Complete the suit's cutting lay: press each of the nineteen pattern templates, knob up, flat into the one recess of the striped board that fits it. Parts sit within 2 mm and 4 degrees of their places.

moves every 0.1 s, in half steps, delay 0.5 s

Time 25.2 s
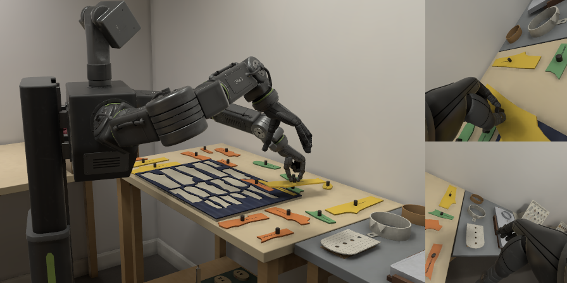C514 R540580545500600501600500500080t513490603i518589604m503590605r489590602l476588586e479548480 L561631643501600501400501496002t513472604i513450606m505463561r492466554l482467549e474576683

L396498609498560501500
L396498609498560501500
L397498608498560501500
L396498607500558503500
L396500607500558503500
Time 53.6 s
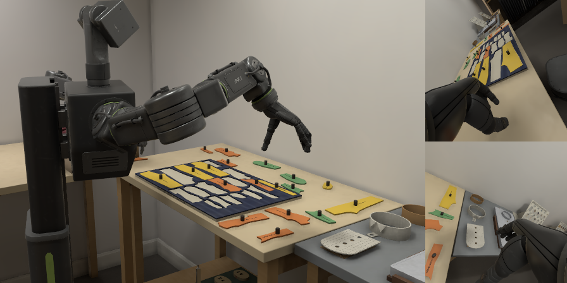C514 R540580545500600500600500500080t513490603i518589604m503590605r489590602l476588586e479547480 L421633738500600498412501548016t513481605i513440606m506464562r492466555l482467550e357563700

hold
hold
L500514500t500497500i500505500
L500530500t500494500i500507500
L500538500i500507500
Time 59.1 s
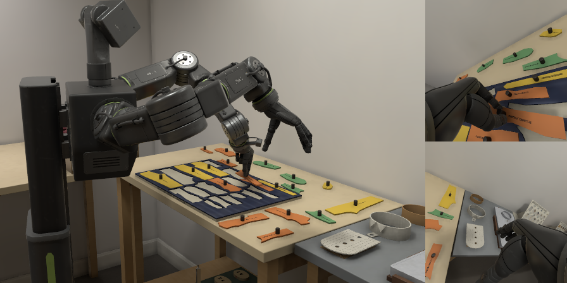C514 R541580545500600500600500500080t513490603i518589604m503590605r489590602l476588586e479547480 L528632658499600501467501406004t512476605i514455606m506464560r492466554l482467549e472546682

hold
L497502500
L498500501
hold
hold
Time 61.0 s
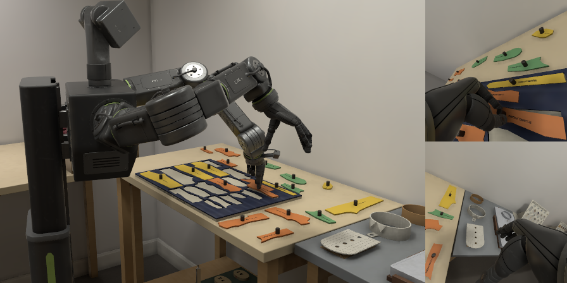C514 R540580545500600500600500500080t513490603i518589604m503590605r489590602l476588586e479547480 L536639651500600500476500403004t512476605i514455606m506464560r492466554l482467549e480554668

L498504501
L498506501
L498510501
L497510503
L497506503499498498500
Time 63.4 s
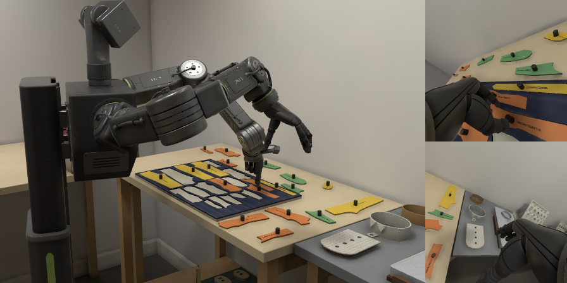C514 R540580545500600501600500500080t513490603i518589604m503590605r489590602l476588586e479547480 L535637653504600501485501401016t513483605i513446607m506464561r492466555l482467549e479552671

L462498633500480503500e451510566
L460498634501480502500
L462500633501478502500
L462500633501478502500
L462500633501480502500e462516539
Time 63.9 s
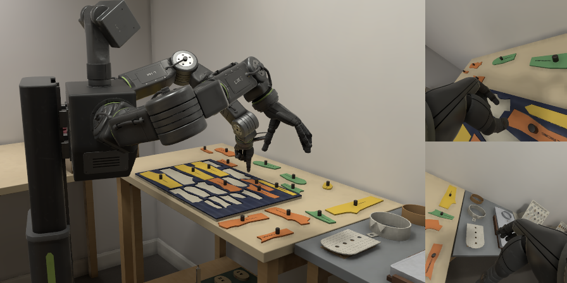C514 R540580545500600501600500500080t513490603i518589604m503590605r489590602l476588586e478547480 L527633682503600500500500400016t513481604i513441605m506464562r492466556l482467550e470546685

L462500630500480500500
L468502618500482500500
L472508601501484502500e475538526
L479514569501490502500e487540519
L486518540e492532512
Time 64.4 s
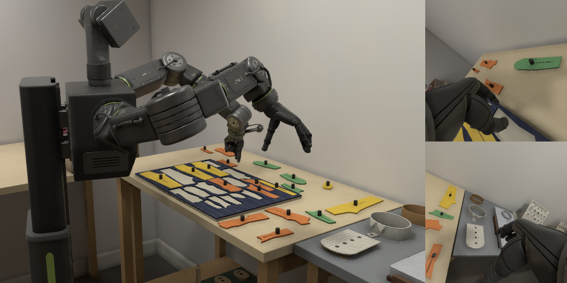C514 R540580545500600501600500500080t513490603i518589604m503590605r489590602l476588586e478547480 L520633709501600500514500401016t513481604i513441605m506464562r492466556l482467550e459549698

L493514516502498499500e501520504
Le503510500
hold
hold
hold
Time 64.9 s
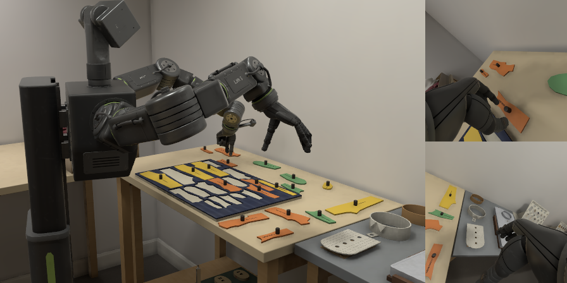C514 R540580545500600500600500500080t513490603i518589604m503590605r489590602l476588586e478547480 L513634736500600500529500404016t513481604i513441605m506464562r492466556l482467550e452555705

hold
hold
L499498498
L500498497
hold
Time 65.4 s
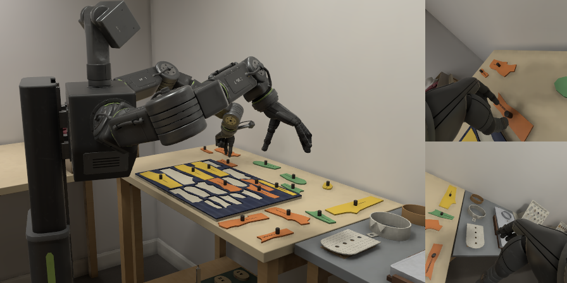C514 R540580545500600500600500500080t513490603i518589604m503590605r489590602l476588586e478547480 L512636738500600500529500404016t513481604i513441605m506464562r492466556l482467550e452557706

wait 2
L497516500t500498500i500503500
L496532501t500496500i500505500
L496540501i500505500
L496534501t500496500i500506500
L497522500t500496500i501506500
Li501506500
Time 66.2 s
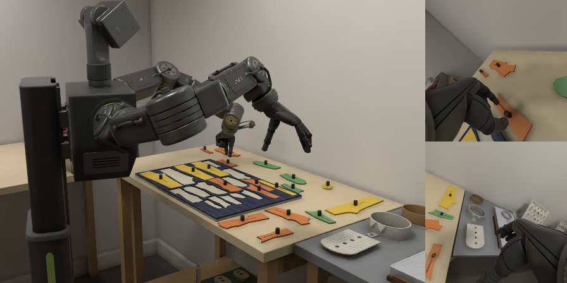C514 R540580545500600500600500500080t513490603i518589604m503590605r489590602l476588586e478547480 L512636738500600500529500404016t513481604i513441605m506464562r492466556l482467550e452557706

Lt500496500i501506500
Lt499496500i500506500
Lt499500500i500502499
Lt500499499i500503498r500500499
Lm500500499l500500499
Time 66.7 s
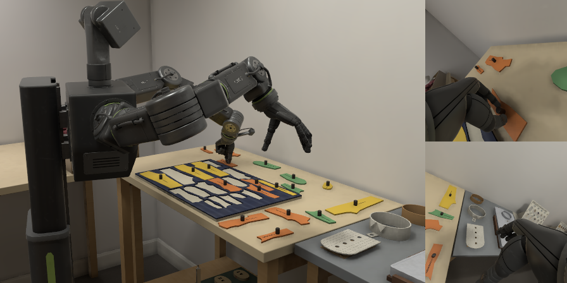C514 R540580545500600500600500500080t513490603i518589604m503590605r489590602l476588586e478547480 L512644738500600500529500404006t513475604i513449606m506464562r492466556l482467550e454561706

L497496500i500502499
L497484500m500500498r500500499
L497468497
L497448487500510500500
L497436471500522500500
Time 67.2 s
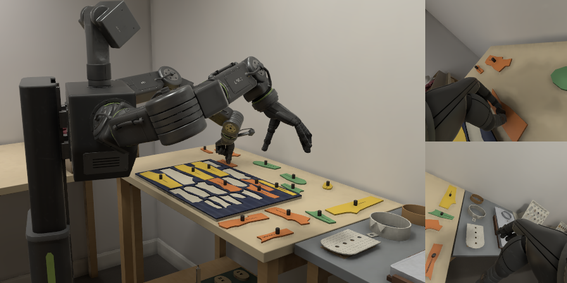C514 R540580545500600500600500500080t513490603i518589604m503590605r489590602l476588586e478547480 L512644738500600500529500404004t512475605i513452606m506464562r492466555l482467550e454561705

L492444447500542500500
L490458425500560500500
L489476411498574501500e439484530
L489486405498578501500e443500529
L491494404498580501500e442516530
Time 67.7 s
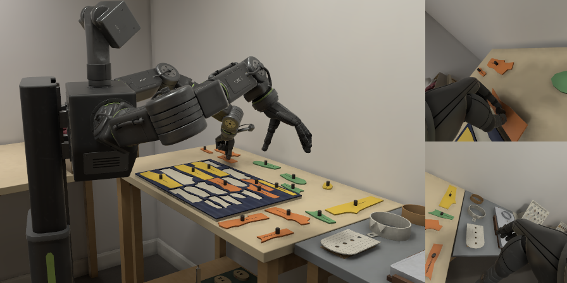C514 R540580545500600500600500500080t513490603i518589604m503590605r489590602l476588586e478547480 L512638737500600500526500403004t513474604i513452605m506463560r492466554l482467549e452558706

L489498402499580498500e451526525
L488500404499580498500e449530524
L488500404497580500500e457540520
L488500404498578501500e458542519
L489500405500578500500
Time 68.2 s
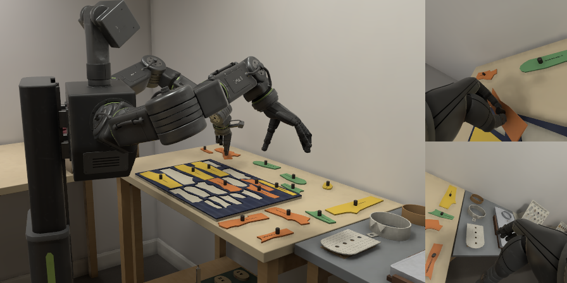C514 R540580545500600500600500500080t513490603i518589604m503590605r489590602l476588586e479547480 L510630720500600501478501403004t513474604i513452605m506463560r492466554l482467549e440552712

L489500405499580498500
L488500404497580500500
L488500404497580500500
L488500404498580501500e497512503
L488500404498580501500e509506498
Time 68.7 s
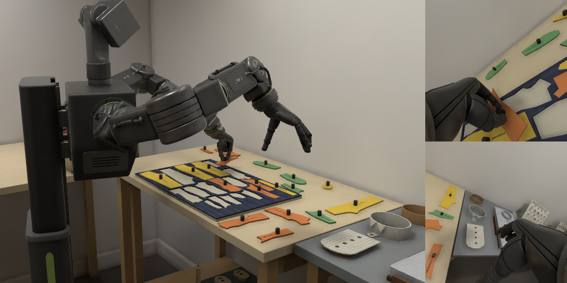C514 R540580545500600500600500500080t513490603i518589604m503590605r489590602l476588586e479547480 L509630700499600501430500429004t513474604i513452605m506463560r492466554l482467549e429558717

L488502404497580500500e521496493
L489502402497580500500e528490493
L489500402497580500500e543480486
L488500404498580501500e547486485
L489500405498580501500e553492479
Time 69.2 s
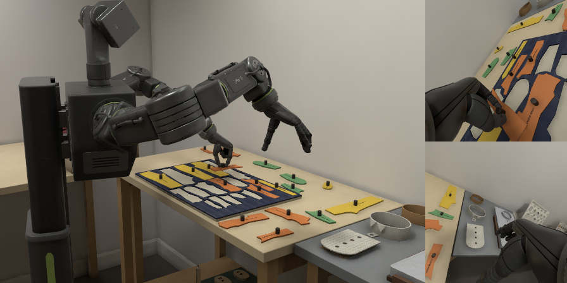C514 R540580545500600500600500500080t513490603i518589604m503590605r489590602l476588586e479547480 L506630679500600501402500482004t513474604i513452605m506464560r492466554l482467549e426561718

L489502405497580500500e562492472
L489500402497580500500e568488467
L489502402497580500500
L489508405497576500500
L491522420497566500500
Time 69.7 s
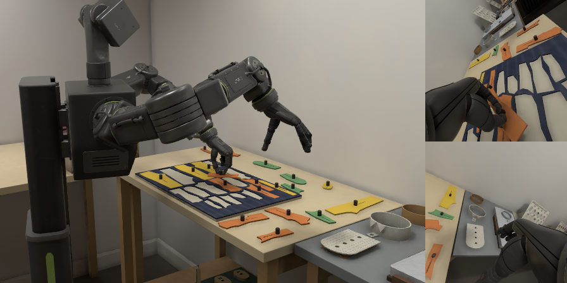C514 R540580545500600500600500500080t513490603i518589604m503590605r489590602l476588586e479547480 L504630656500600501412499547004t513474604i513452605m506464560r492466554l482467549e433559716

L492534437497550500500
L495538463498530501500
L496534483
L497524497
L497514500
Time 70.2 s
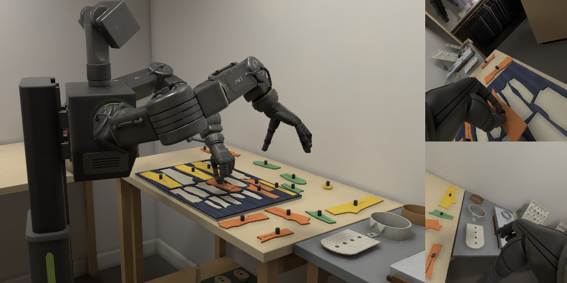C514 R540580545500600500600500500080t513490603i518589604m503590605r489590602l476588586e479547480 L502632635500600501454499589004t513474604i513452605m506464560r492466554l482467549e448557709

L498506501499500498500
hold
hold
hold
hold
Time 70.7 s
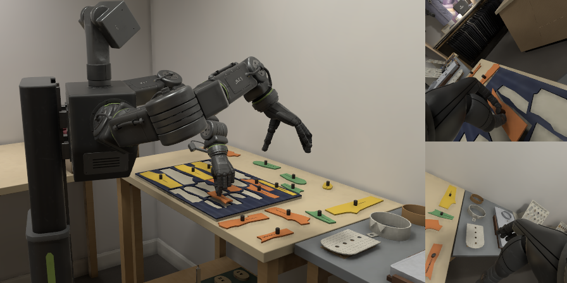C514 R540580545500600500600500500080t513490603i518589604m503590605r489590602l476588586e479547480 L501639628499600500471499596004t513474604i513452605m506463560r492466554l482467549e455564704

hold
L496500501
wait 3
L497500503500498503500
L496500501499496506500
L496502501
Le505496496
L498506501500498500500
L498508501
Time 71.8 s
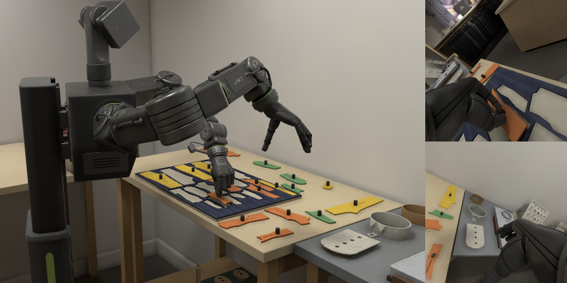C514 R540580545500600500600500500080t513490603i518589604m503590605r489590602l476588586e479547480 L501639628500600500471500596004t513474604i513452605m506464560r492466554l482467549e455565705

L497510500
L497508500
L497506500
hold
hold
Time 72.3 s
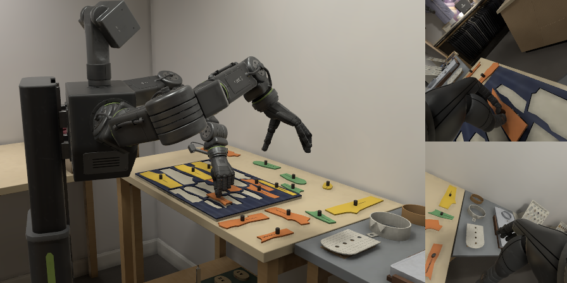C514 R540580545500600500600500500080t513490603i518589604m503590605r489590602l476588586e479547480 L501640629497600500469499595004t513474604i513452605m506464560r492466554l482467549e456564704

hold
Lt500499500i500501500
L497498503t500501500i500501500
L497496503i500499500
L497494500t500502500i500498500
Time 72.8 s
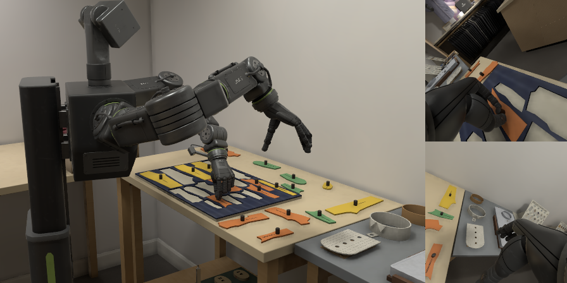C514 R540580545500600500600500500080t513490603i518589604m503590605r489590602l476588586e479547480 L501642629497600500468500595004t513474604i513452605m506464560r492466554l482467549e456565704

L497486500t500503500i500498500
L497472500500500497500t500503500i499497500
L497446500t500506500i499491500m500500501r500500501
L497428500502500496500t500504500l500500501
L497430500t500502500m500500502e487464506
L498448501500500497500i500497500e491472502
L498472501
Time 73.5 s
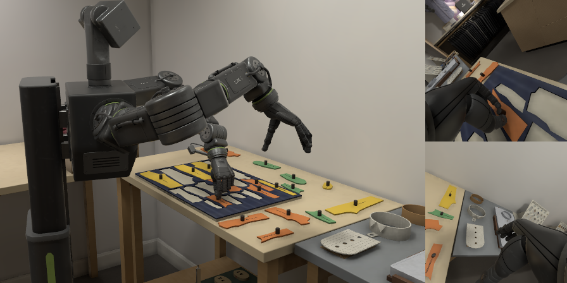C514 R540580545500600500600500500080t513490603i518589604m503590605r489590602l476588586e479547480 L501640629497600500468499595007t512477604i513450606m506464560r492466554l482467549e456565704

L498488501
hold
L497498500
hold
B500500499
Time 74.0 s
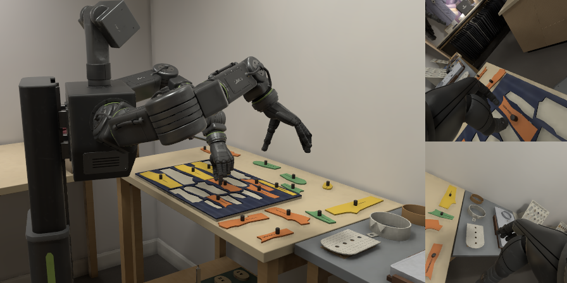C514 R540580545500600500600500500080t513490603i518589604m503590605r489590602l476588586e479547480 L501628629500600500468500595015t512481604i513441605m506464562r492466555l482467550e453558706

B500500493
B499499480
B499499466
B499498453
B499498443
B498498435
B498497430
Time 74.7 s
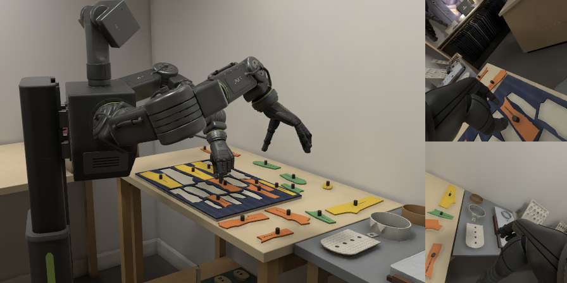C514 R540580544500600500600500499080t513490603i518589604m503590605r489590602l476588586e478547479 L501627628500600500469500595016t512481604i513441605m506464562r492466555l482467550e453557705

B498497428
B498498429
B498498433
B498497440
B498498450
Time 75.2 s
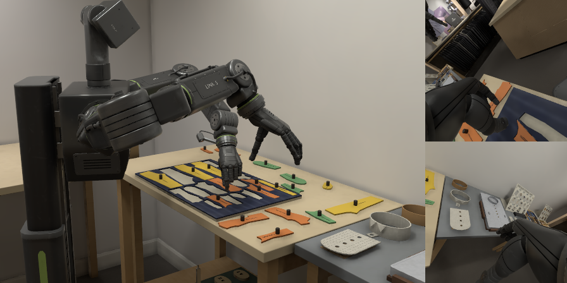C514 R529580519500600501598500481080t513490603i518589604m503590605r489590602l476588586e455547467 L507627608500600500487500599016t512481604i513441605m506464562r492466555l482467550e474557694

B499499462
B499499475
B500499489
hold
hold
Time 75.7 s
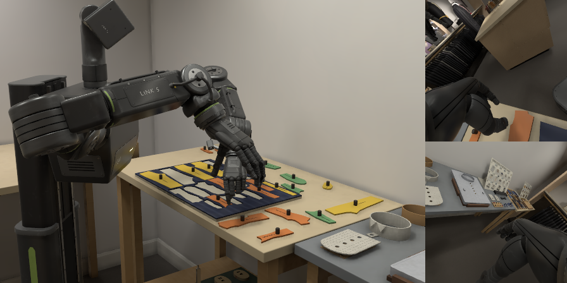C514 R506580488500600501590500456080t513490603i518589604m503590605r489590602l476588586e422547457 L508627580500600500513500599016t512481604i513441605m506464562r492466555l482467550e498557671

hold
hold
hold
L514502499
L534506498
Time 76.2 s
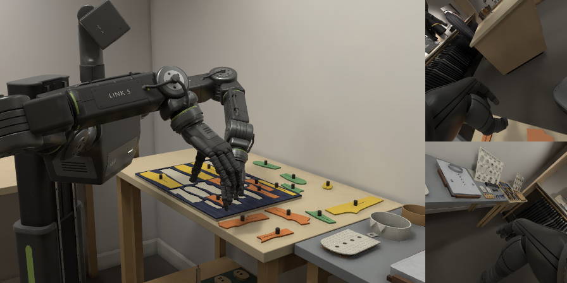C514 R497580480500600501586500449080t513490603i518589604m503590605r489590602l476588586e411547455 L507627572500600500521500598016t512481604i513441605m506464562r492466555l482467550e505557663

L560512494500502500500
L582516492
L602522488e516538466
L612526488499502498500e518544456
L606528487e518542449
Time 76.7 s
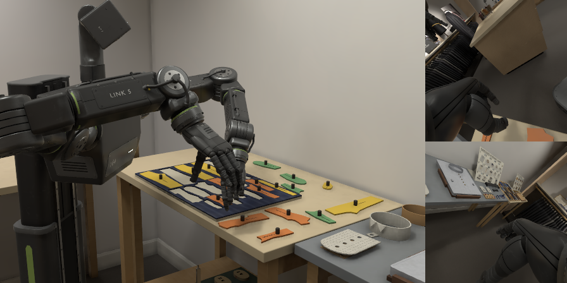C514 R498580480500600501586500449080t513490603i518589604m503590605r489590602l476588586e411547455 L507627572500600500521500598016t512481604i513441605m506464562r492466555l482467550e505557663

L592526492499502498500e515540452
L563524495e511528460
L539520497e507522471
L517512499
hold
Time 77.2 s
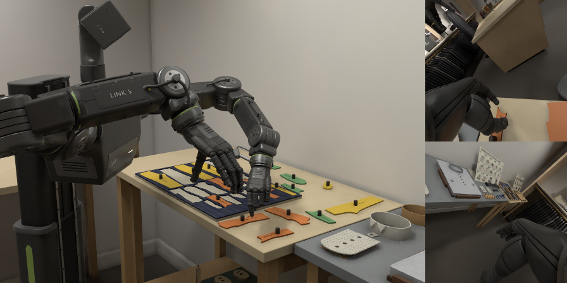C514 R498580480500600500586500449080t513490603i518589604m503590605r489590602l476588586e411547455 L526631569499600500523500597016t512481604i513441605m506464562r492466555l482467550e508565657

hold
hold
L500516503t500498501i500503500m499500500
L501532504t500496501i500506500
L500538503t500495500
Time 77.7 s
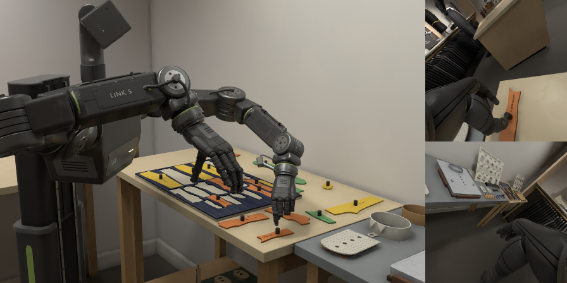C514 R498580480500600501586500449080t513490603i518589604m503590605r489590602l476588586e411547455 L540636568499600500524500597016t512481604i513441605m506464562r492466555l482467550e510571650

L500534503t500494500i500506500
L498520501t500494500i500506500
L497510503t500495500i501506500
Lt500495500i501506500
Lt500498499
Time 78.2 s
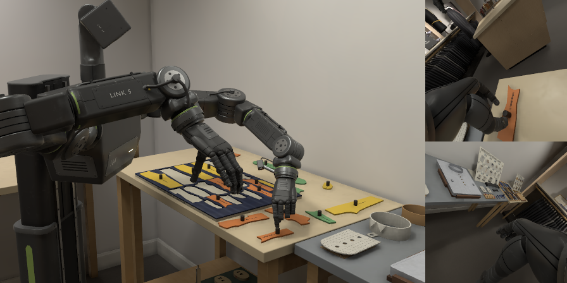C514 R498580480500600501586500449080t513490603i518589604m503590605r489590602l476588586e411547455 L540639568500600500524500597013t512479605i513443606m505464562r492466555l482467550e510573649

Lt500497499i500503499m500500499
Lr500500499l501500499
Lt501497499
L498496501m500500499
L498484501
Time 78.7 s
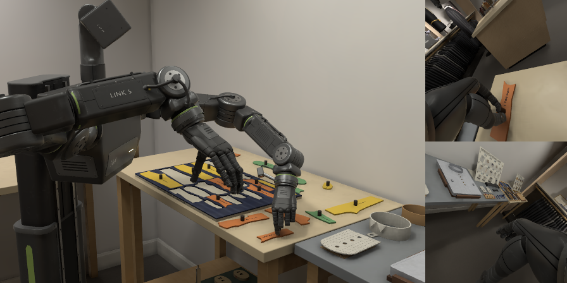C514 R498580480500600501586500449080t513490603i518589604m503590605r489590602l476588586e411547455 L540644568500600500524500597002t512472605i513451606m505464562r492466555l482467550e510576648

L498466504
L492448522499494498500
L486438546500488500500e488454557
L476444584500476500500e472448591
L466458616500468500500e452454618
L461474638500462500500e432466634
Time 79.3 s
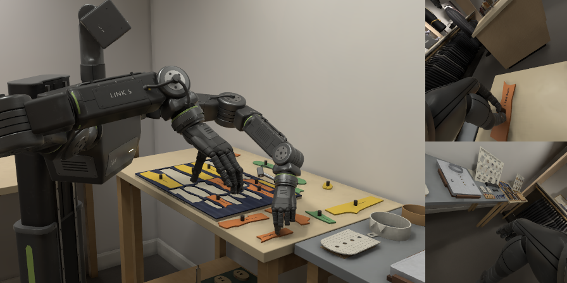C514 R498580480500600501586500449080t513490603i518589604m503590605r489590602l476588586e411547455 L540643568500600500523500597002t513473605i513451606m505463561r492466554l483467549e510576649

L459488645498460501500e416482634
L458496647500458503500e403490627
L456500645500458503500
L456500645500460503500
L458500644501460502500
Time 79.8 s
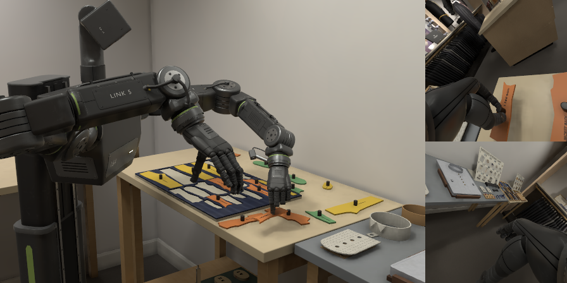C514 R498580480500600501586500449080t513490603i518589604m503590605r489590602l476588586e411547455 L537632580501600500511500599002t513472604i513451606m505463561r492466554l483467549e505566664

L459500645501460502500
L458500647501458502500
L458502647501458502500
L458502647501458502500
L458502647503458503500e357536522
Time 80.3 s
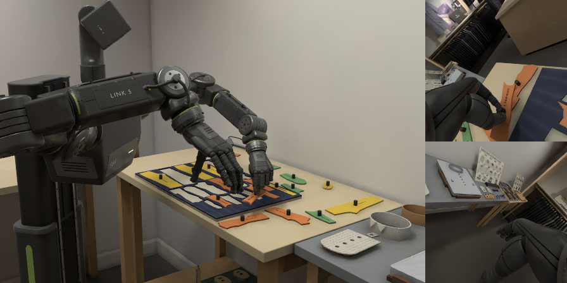C514 R498580480500600501586500449080t513490603i518589604m503590605r489590602l476588586e411547455 L529630612501600499480501598002t513472604i513451606m505463561r492466554l483467549e483565692

L458500647503458503500
L458500644501458502500
L456502645501460502500
L458502647501460502500e400518486
L458500647501458502500e415520482
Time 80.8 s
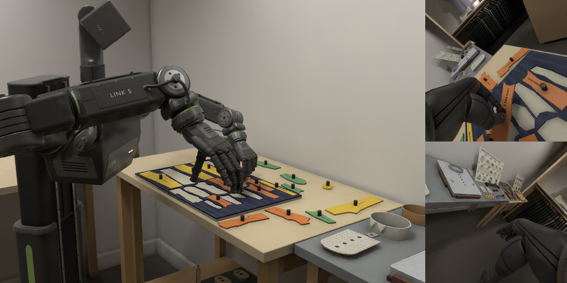C514 R498580480500600501586500449080t513490603i518589604m503590605r489590602l476588586e411547455 L521630641501600499453502588002t513472604i513451606m505463561r492466554l483467549e450572707

L458500647501458502500e428516482
L458500647501458502500e439508483
L456500648501458502500e454504486
L458500647501458502500e467504488
L458504647503458500500e477506491
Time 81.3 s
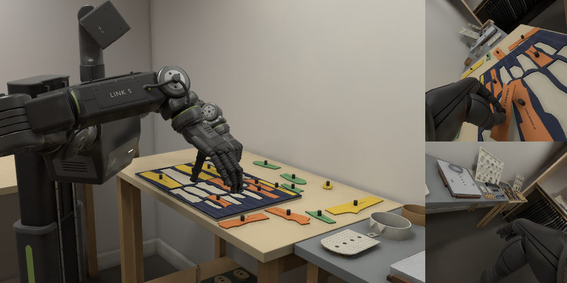C514 R498580480500600501586500449080t513490603i518589604m503590605r489590602l476588586e411547455 L511631676501600499426501567002t513472604i513451606m505463561r492466554l483467549e423578707

L460508642503458500500e488506495
L464520623503464500500e497510497
L471532597503472500500
L480538558
L490534526501492502500
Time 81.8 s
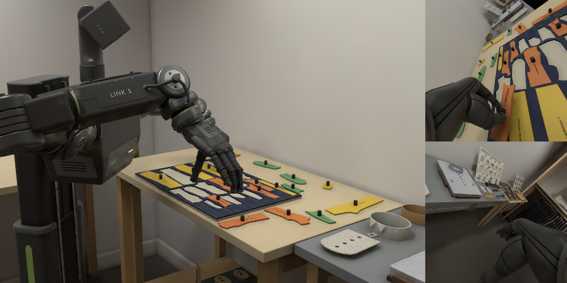C514 R498580480500600501586500449080t513490603i518589604m503590605r489590602l476588586e411547456 L502631708500600499408501540002t513472604i513451606m505463561r492466554l483467549e410581704

L496524508
L498514501
hold
L497502500502500499500
hold
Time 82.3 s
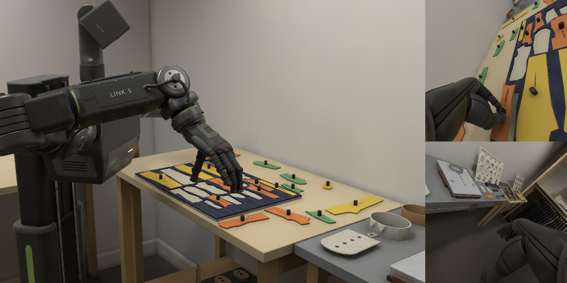C514 R498580480500600500586500449080t513490603i518589604m503590605r489590602l476588586e411547455 L496635732500600499402501518002t513472604i513451606m505463561r492466554l483467549e409583703

hold
hold
hold
L499498498
L500498497
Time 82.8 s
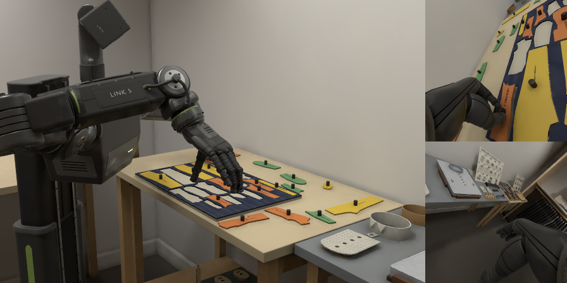C514 R498580480500600500586500449080t513490603i518589604m503590605r489590602l476588586e411547455 L495639734500600500401500515002t513472604i513451606m505463561r492466554l483467549e410584703

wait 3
L499500498497506500500
L499500498496510498500
L499502498496508498500
hold
L499504498
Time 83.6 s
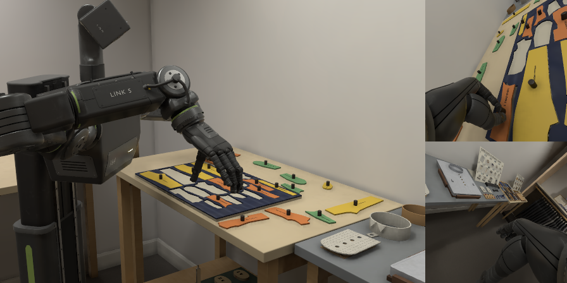C514 R498580480500600500586500449080t513490603i518589604m503590605r489590602l476588586e411547455 L495640734500600500401500515002t513472604i513451606m505463561r492466554l483467549e410584703

L499506498
L499508498
L499508498
L499506498
hold
